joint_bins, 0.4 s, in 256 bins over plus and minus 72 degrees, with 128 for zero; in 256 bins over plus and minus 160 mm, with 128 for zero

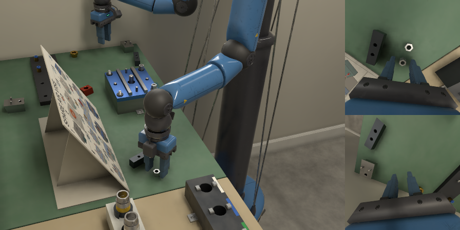R joints 41 -11 114 0 -103 19, 294 -400 952, 0 0 -100, 87 50 0, 27. L joints 16 -1 92 0 -91 13, 411 313 884, 0 0 -100, -49 87 0, 39. Torso joints 841. Base. Camera 829 1117 1711, -41 -71 -58, -88 47 4

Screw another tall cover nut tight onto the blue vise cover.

128 128 128 128 128 128 74 128 128 127 128 129 129 20 128 128 128 128
